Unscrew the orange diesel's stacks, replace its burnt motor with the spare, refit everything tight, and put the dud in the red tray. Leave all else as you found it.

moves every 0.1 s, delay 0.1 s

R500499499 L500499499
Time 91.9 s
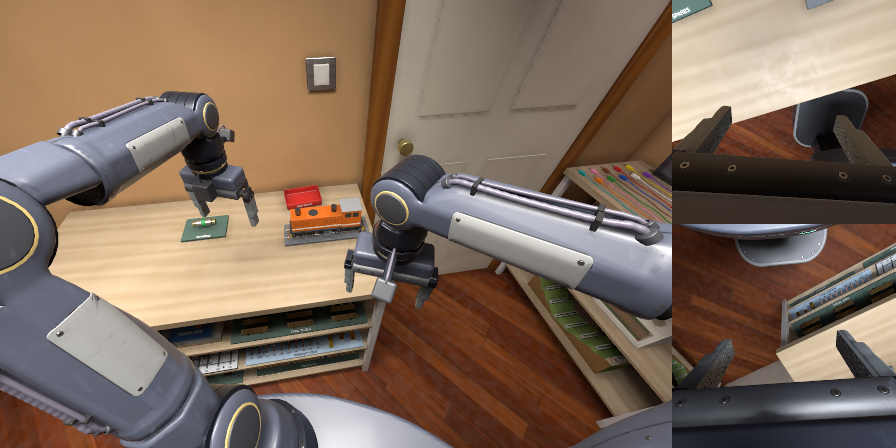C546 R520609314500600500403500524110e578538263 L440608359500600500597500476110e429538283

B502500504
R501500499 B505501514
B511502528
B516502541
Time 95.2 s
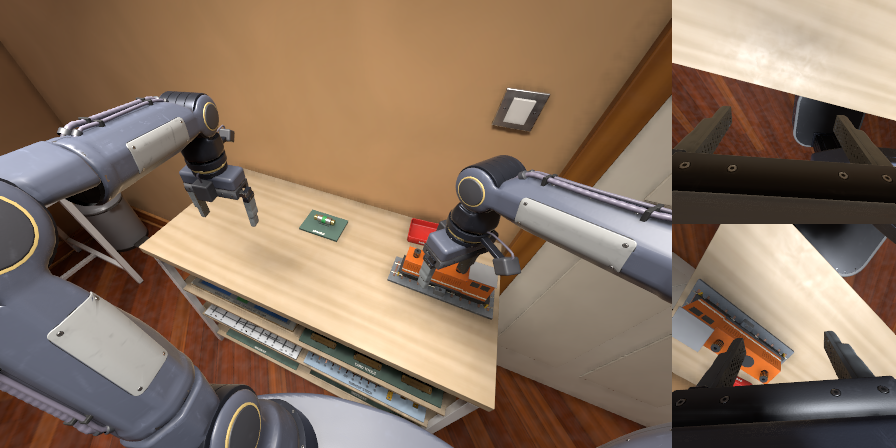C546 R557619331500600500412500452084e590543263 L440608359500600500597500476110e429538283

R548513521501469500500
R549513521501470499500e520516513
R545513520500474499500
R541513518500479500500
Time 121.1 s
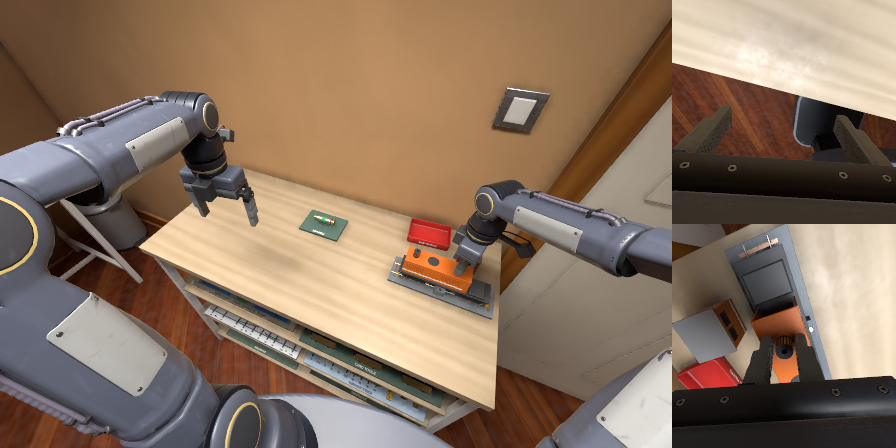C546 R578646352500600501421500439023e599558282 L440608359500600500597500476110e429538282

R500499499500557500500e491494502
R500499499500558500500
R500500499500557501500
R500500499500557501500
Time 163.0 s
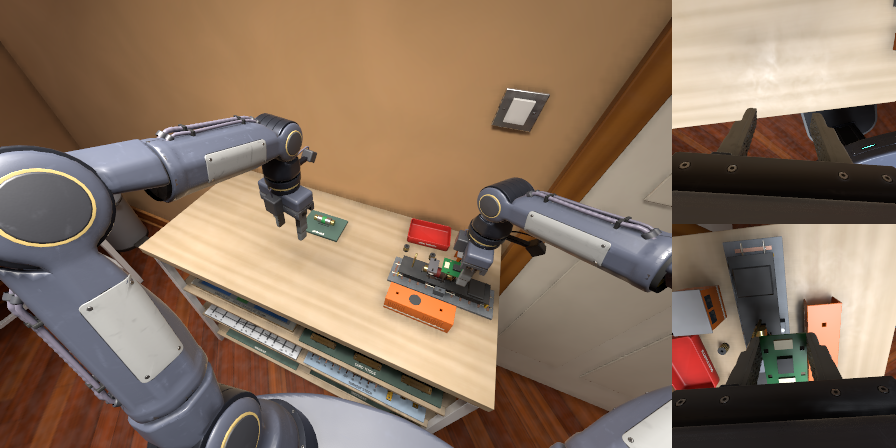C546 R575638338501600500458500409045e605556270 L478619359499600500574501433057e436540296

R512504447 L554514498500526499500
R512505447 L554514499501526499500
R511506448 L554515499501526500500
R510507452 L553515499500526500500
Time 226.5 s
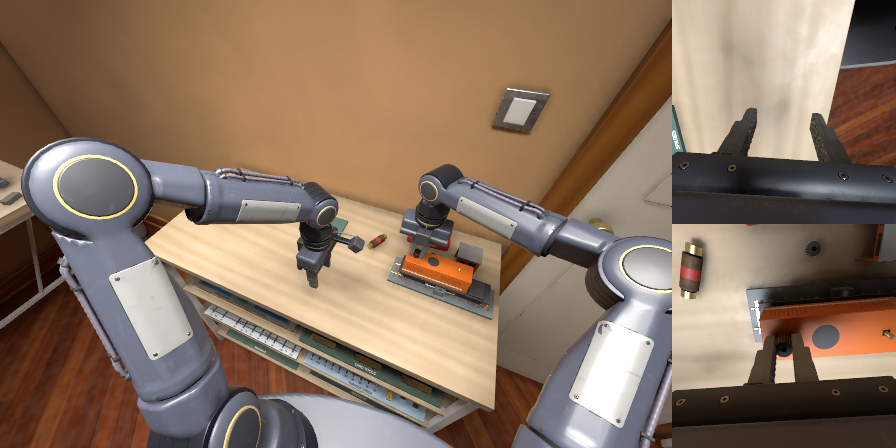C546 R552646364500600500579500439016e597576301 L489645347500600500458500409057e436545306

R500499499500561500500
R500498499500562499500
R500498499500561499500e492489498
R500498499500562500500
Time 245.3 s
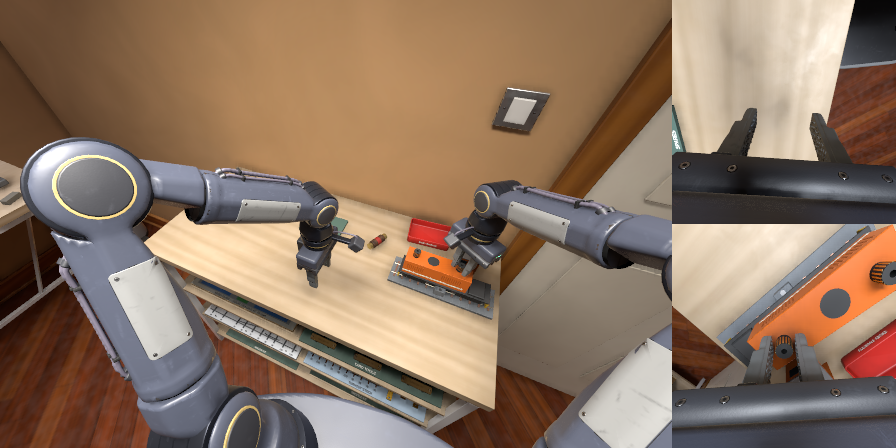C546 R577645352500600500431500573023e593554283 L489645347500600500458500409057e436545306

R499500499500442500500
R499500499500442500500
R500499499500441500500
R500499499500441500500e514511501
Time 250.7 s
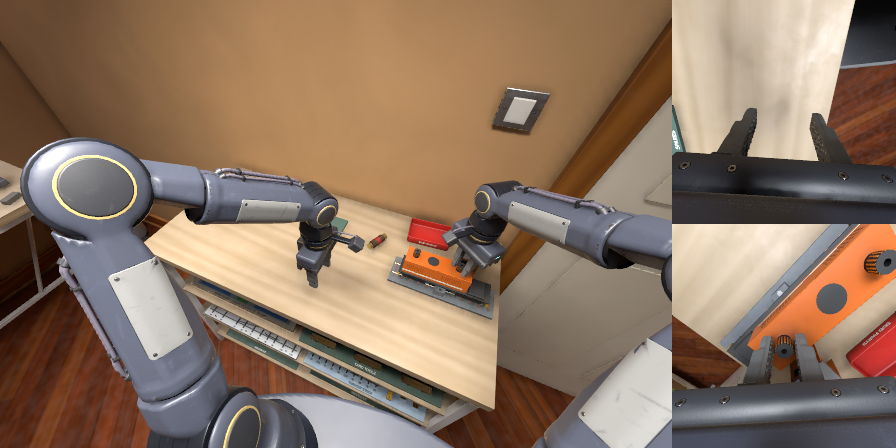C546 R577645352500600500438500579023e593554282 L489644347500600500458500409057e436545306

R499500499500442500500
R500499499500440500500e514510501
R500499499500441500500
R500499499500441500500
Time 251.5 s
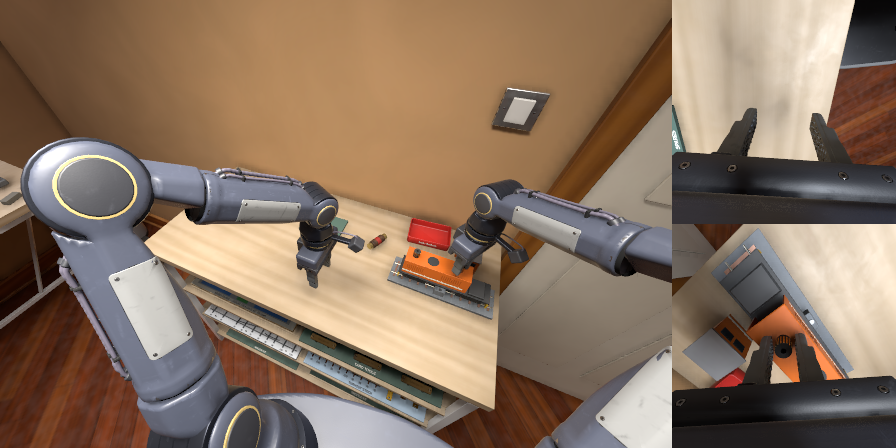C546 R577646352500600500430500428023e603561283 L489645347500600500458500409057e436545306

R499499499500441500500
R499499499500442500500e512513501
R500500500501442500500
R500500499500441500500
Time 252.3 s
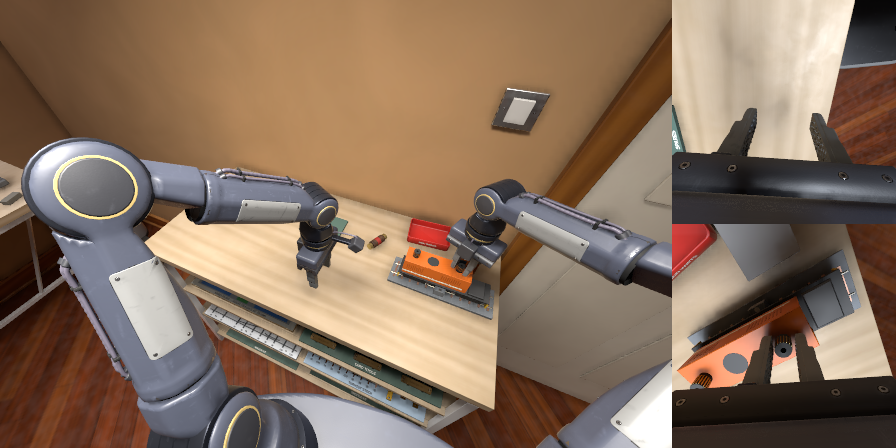C546 R577645352500600500581500442023e611571283 L489645347500600500458500409057e436545306

R500499500501466500500
R499499499500486500500
R499499499
R500499499500500500500
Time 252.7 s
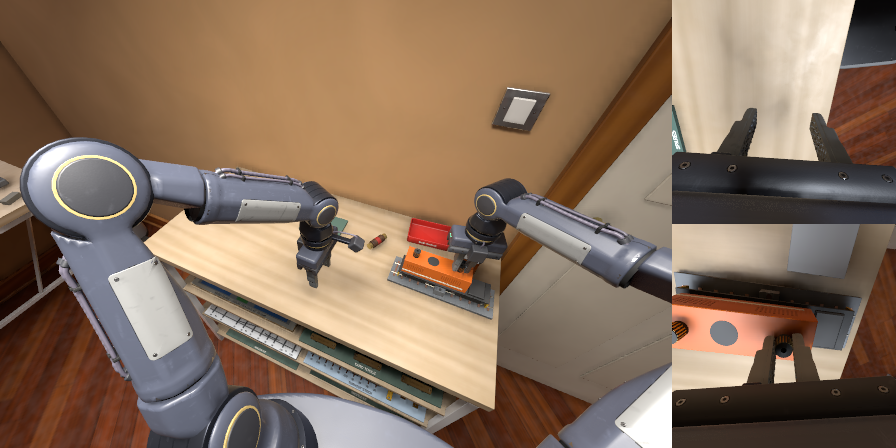C546 R577645352500600500598500480016e612573283 L489644347500600500458500409057e436545306

hold
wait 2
R500500499500524500500e498497501
R500500499500549500500
R500500499500559500500
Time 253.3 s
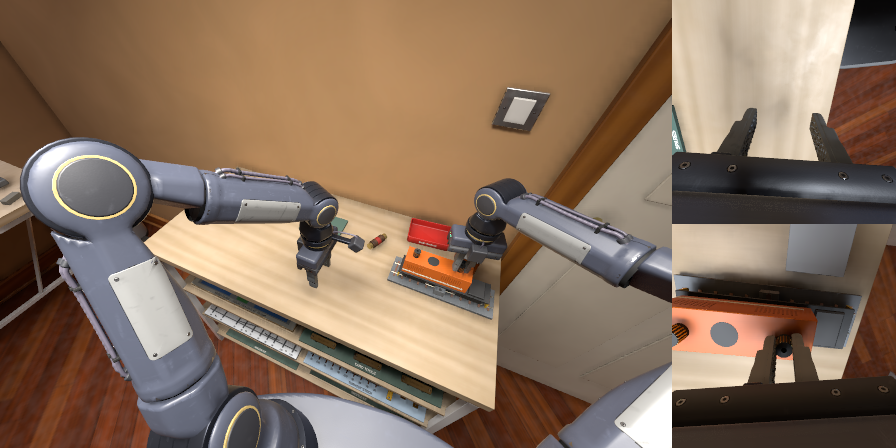C546 R577646352500600500591500458016e611571283 L489645347500600500458500409057e436545306

R500499499500560500500e491489499
R500499499500559500500
R500499499500558500500
R500499499500559500500
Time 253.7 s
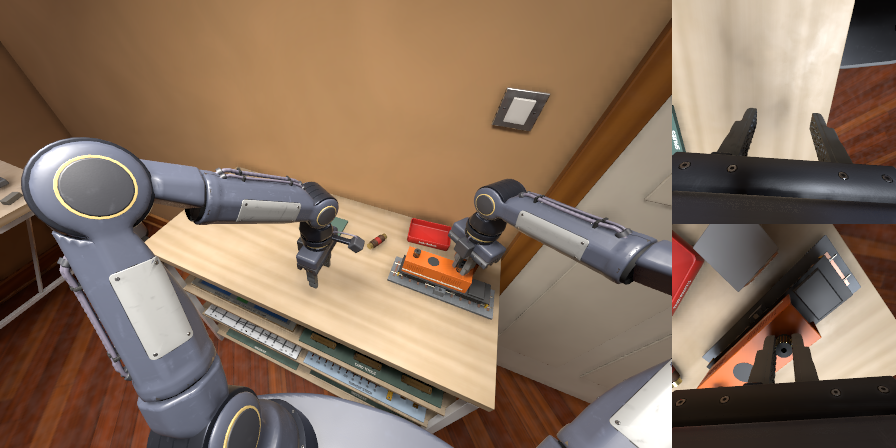C546 R577646352500600500526500404016e607566283 L489645347500600500458500409057e436545306

R500499499500559500500e491491500
R500499499500560500500
R500499499500559500500
R500499499500560500500
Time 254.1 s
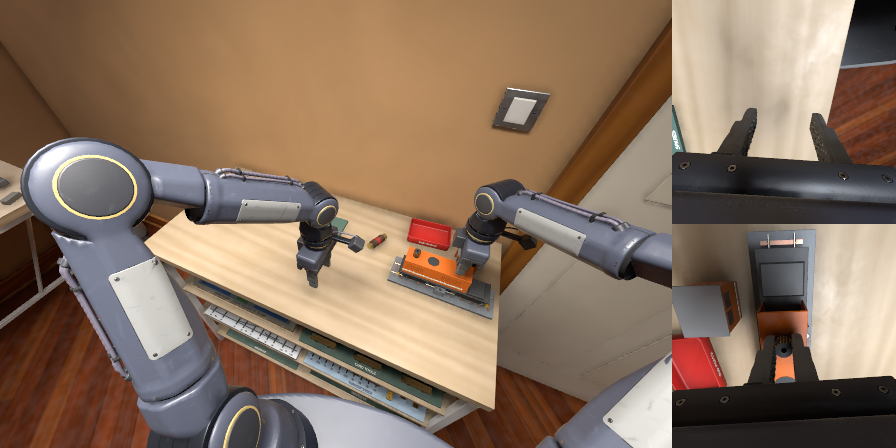C546 R577646352500600500444500417016e602561283 L489645347500600500458500409057e436545306

R500499498500561500500
R500499498500560500500e491492501
R500499498500560500500
R500499498500559500500
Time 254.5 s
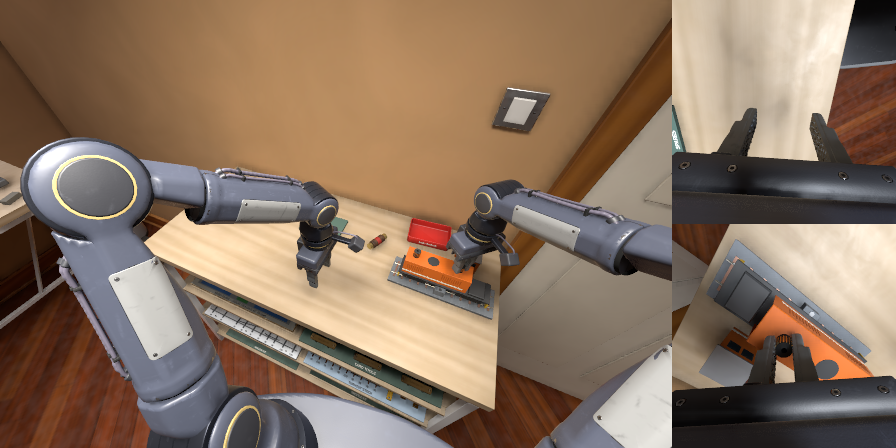C546 R577646352500600500400500490016e598557282 L489645347500600500458500409057e436545306

R500499498500559500500
R500499498500560500500
R500499498500560500500e489495501
R499499499500559500500
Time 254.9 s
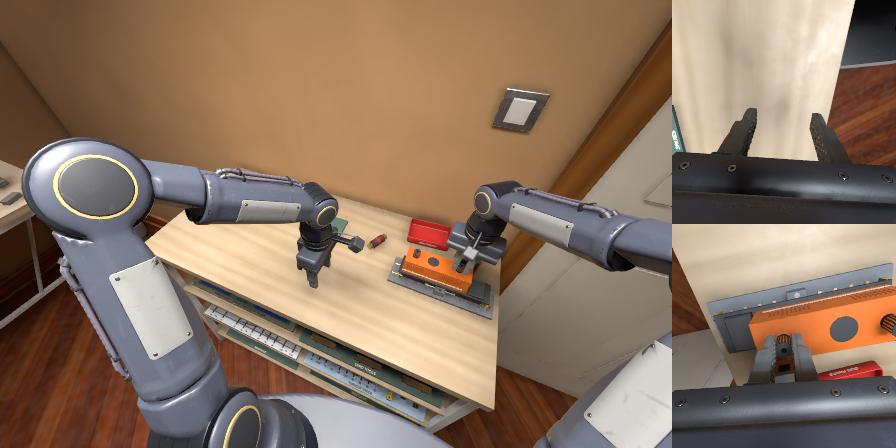C546 R577646352500600500428500569016e592554283 L489645347500600500458500409057e436545306

R499499499500560500500
R499499499500559500500
R500499499500558500500
R500499499500560500500e489495502
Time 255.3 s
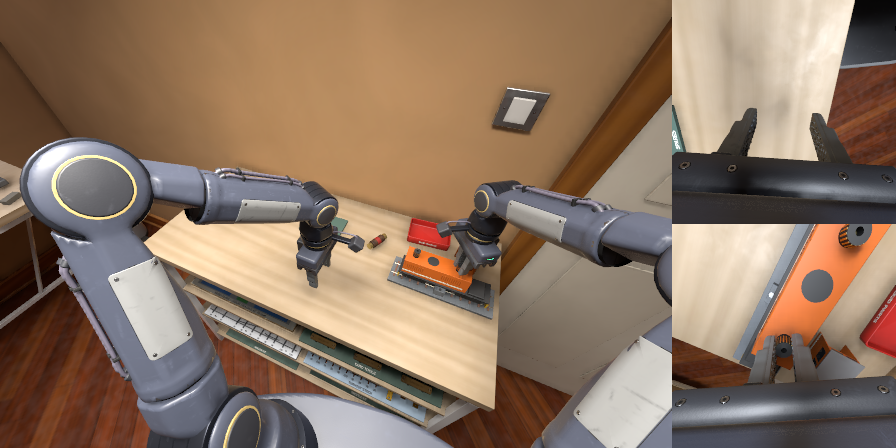C546 R577646352500600500506500600016e586551283 L489644347500600500458500409057e436545306

R500499499500556500510
R500499499500537500507
hold
hold
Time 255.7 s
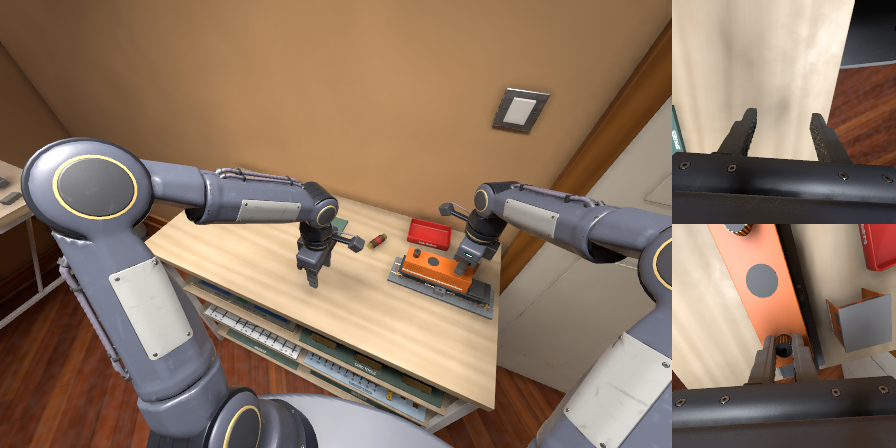C546 R577646352500600500565500576016e583550284 L489645347500600500458500409057e436545306

hold
hold
R499499499500496500500
R499499499500477500500
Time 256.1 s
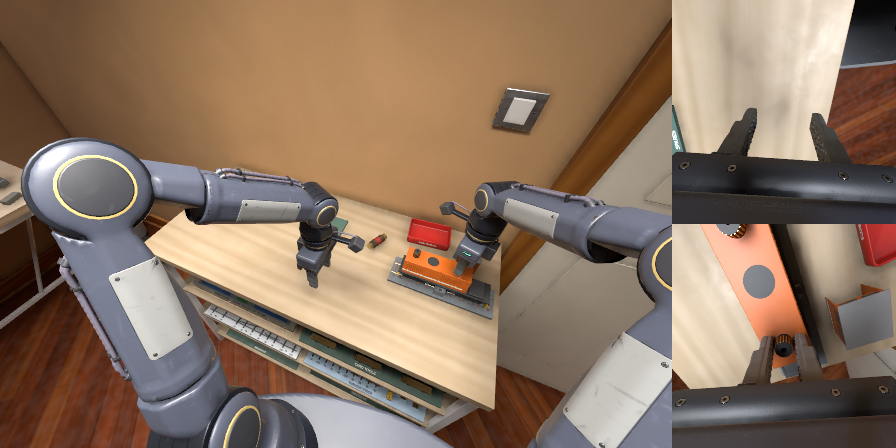C546 R577646352500600500563500577023e584550284 L489645347500600500458500409057e436545306

R500500499500455500500
R500500499500444500500
R500499499500443500500e515507499
R500499499500442500500
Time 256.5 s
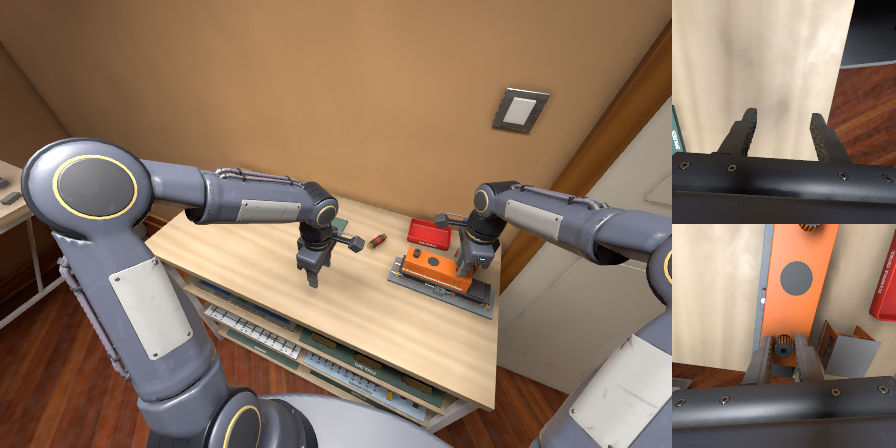C546 R577646352500600500495500600023e588552283 L489645347500600500458500409057e436545306

R500500499500442500500
R499500499500443500500
R500499499500443500500
R500499499500443500500e514509500
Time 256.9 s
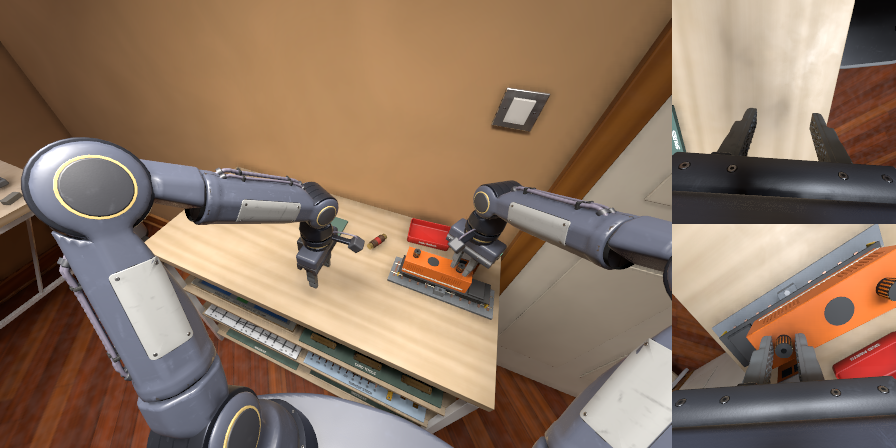C546 R577646352500600500422500563023e593554283 L489645347500600500458500409057e436545306

R500499499500442500500
R500500499500443500500
R500499499500443500500
R499499499500442500500
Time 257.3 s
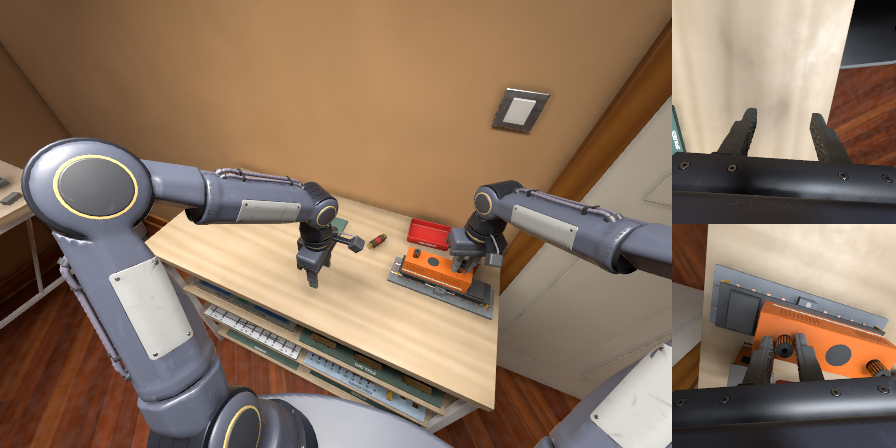C546 R577646352500600500401500484023e598558282 L489645347500600500458500409057e436545306

R499499499500441500500e513512501
R500500499500441500500
R500500499500442500500
R499499499500443500500
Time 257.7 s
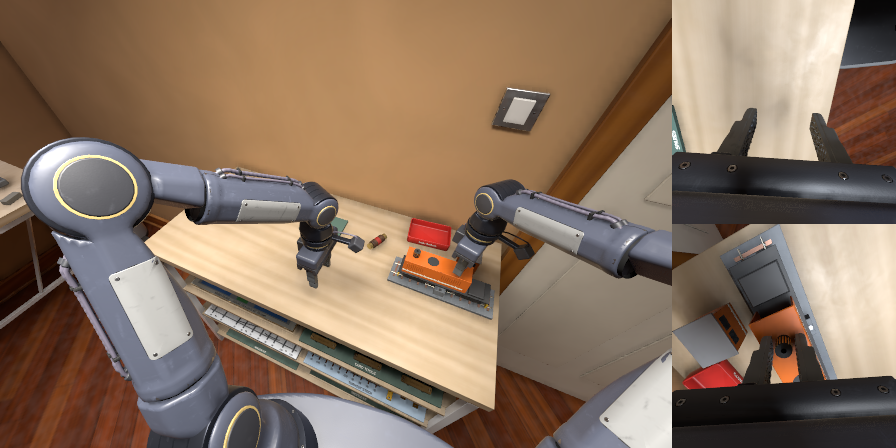C546 R577646352500600500447500415023e603562283 L489645347500600500458500409057e436545306

R499499499500442500500e511512502
R500499500500442500500
R500500499500443500500
R500499499501442500500e510513501
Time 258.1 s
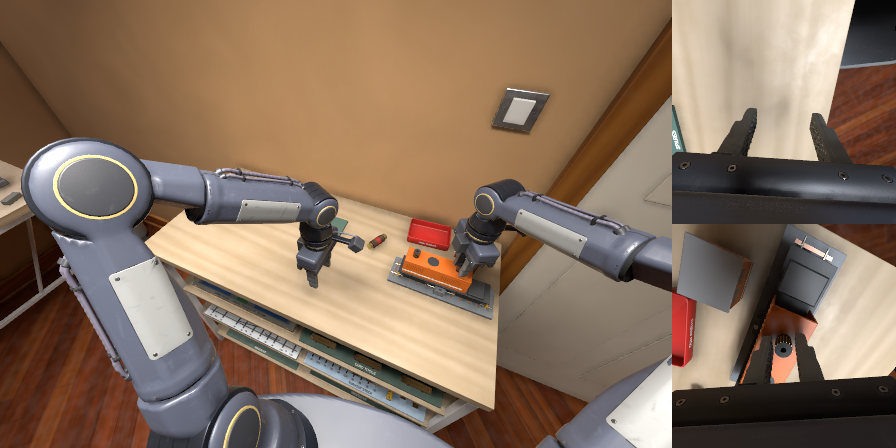C546 R577646352500600500529500404023e607567283 L489645347500600500458500409057e436545306

R500499499501443500500
R500500499500441500500
R499500499500442500500
R499500499500442500500e509515503
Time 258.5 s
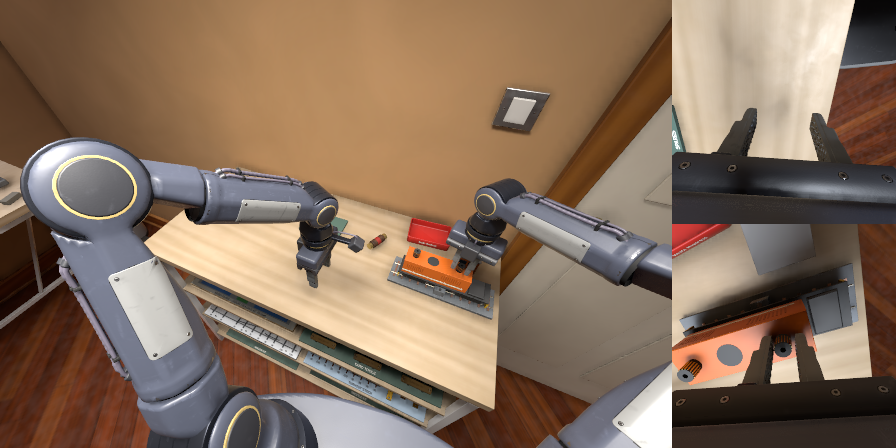C546 R577646352500600500591500458023e611572283 L489645347500600500458500409057e436545306

R500499499500446500477
R500499499500466500500
hold
R499499500501498500500
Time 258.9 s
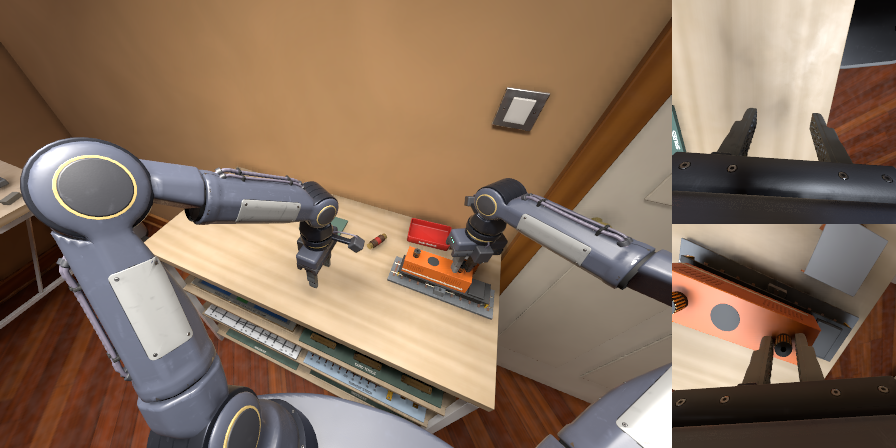C546 R577645352500600500600500508021e613575284 L489644347500600500458500409057e436545306

hold
hold
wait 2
R500500500500525500500
R500500500500550500500e494491500
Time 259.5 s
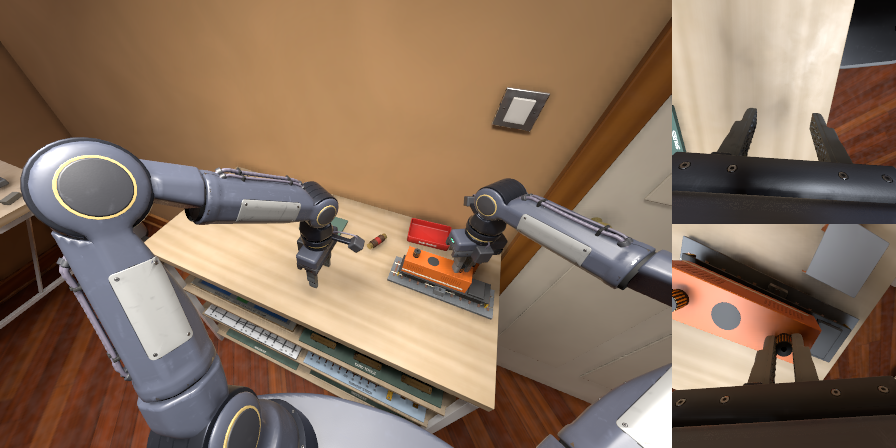C546 R577645352500600500600500505016e613574284 L489644347500600500458500409057e436545306

R500500500500562500500
R500500500500562500500
R500500500500562500500e491488499
R500500499500562500500
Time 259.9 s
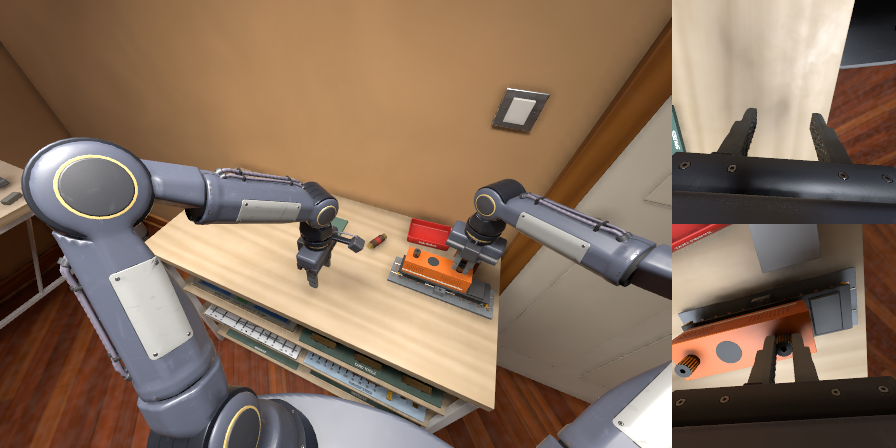C546 R577646352500600500569500427016e609569283 L489645347500600500458500409057e436545307

R500500499500563500500
R501499499500563500500e490489500
R501499499500563500500
R501499499500562500500
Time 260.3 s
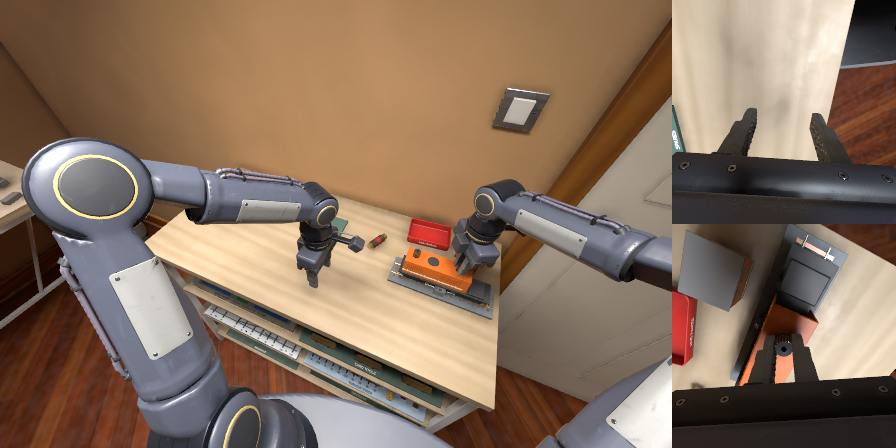C546 R577646352500600500486500401016e605564283 L489645347500600500458500409057e436545306

R501499498500562500500
R500499498500562500500e489491501
R500499498500562500500
R500499498500562500500
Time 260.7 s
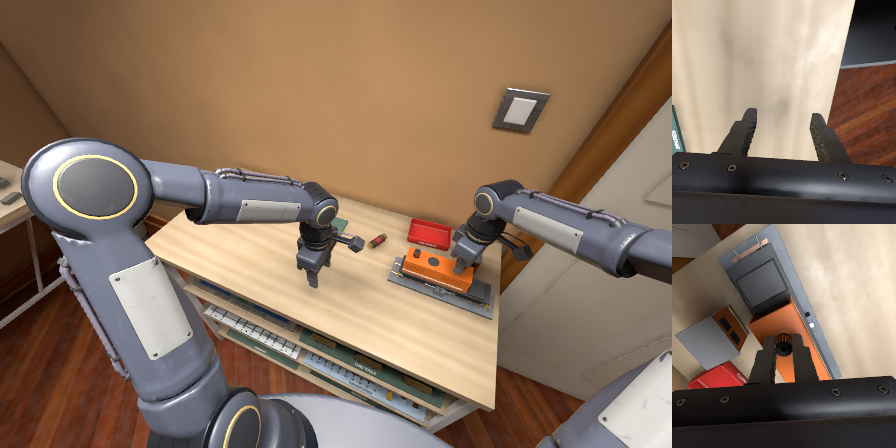C546 R577646353500600500414500450016e600559282 L489645347500600500458500409057e436545306

R500499498500562500500
R500499498500561500500
R500499498500560500500e490494501
R499499498500562500500
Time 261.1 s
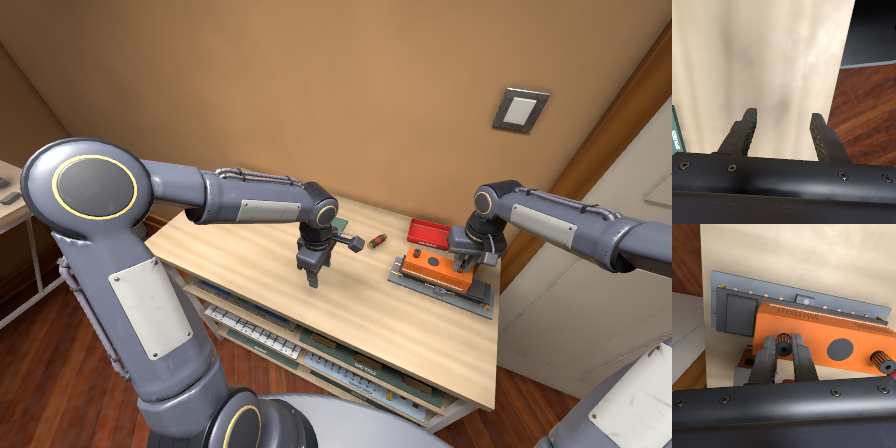C546 R577646353500600500407500537016e595555283 L489645347500600500458500409057e436545306

R499499498500561500500
R499499498500557500500
R499499498500537500500
R499499498500515500500
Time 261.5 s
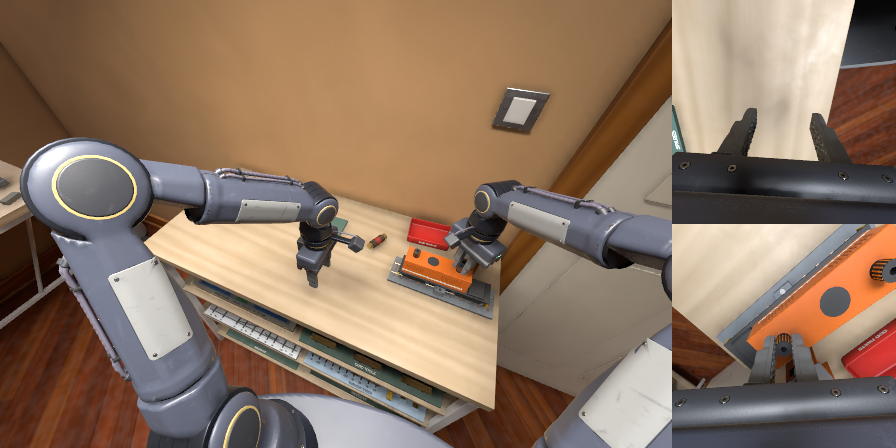C546 R577646353501600500464500593016e590552283 L489644347500600500458500409057e436545306

hold
hold
R499499498500500500513
hold
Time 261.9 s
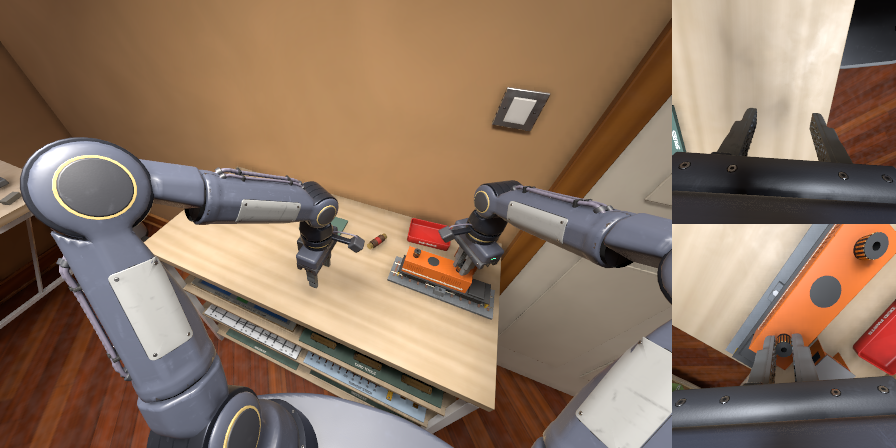C546 R577646352500600500470500595016e590552283 L489644347500600500458500409057e436545306

hold
hold
hold
hold
R500488500500499501540
